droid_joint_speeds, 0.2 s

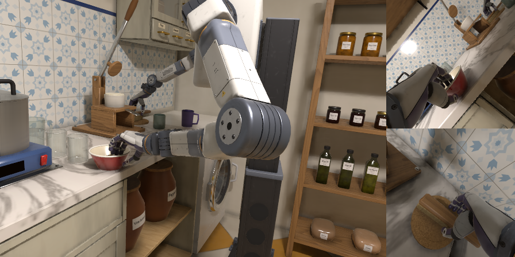R joints 72 60 -104 50 114 -25 -17, 624 -581 935, 0 0 -100, 100 -7 0, 53, tips 15 13 124, 20 81 125, 4 80 126, -12 80 121, -27 83 109. L joints -36 42 -31 127 -77 -25 81, 324 146 924, 62 -10 -78, -67 45 -59, 29, tips 15 -25 124, 21 -69 126, 4 -68 125, -13 -69 121, -28 -71 109. Torso joints 843. Camera -76 907 1216, 22 -95 -21, -97 -24 7

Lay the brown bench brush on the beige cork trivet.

[0.06, 0.04, -0.03, 0.07, -0.07, -0.02, 0.07, 0.45, 0.000, 0.000, 0.000, 0.000, 0.000, 0.000, 0.000, 0.000, 0.000, 0.000, 0.000, 0.000, 0.000, 0.000, 0.000, -0.03, 0.05, 0.01, 0.09, 0.09, -0.03, -0.08, 0.70, 0.000, 0.000, 0.000, 0.000, 0.000, 0.000, 0.000, 0.000, 0.000, 0.000, 0.000, 0.000, 0.000, 0.000, 0.000, 0.000]
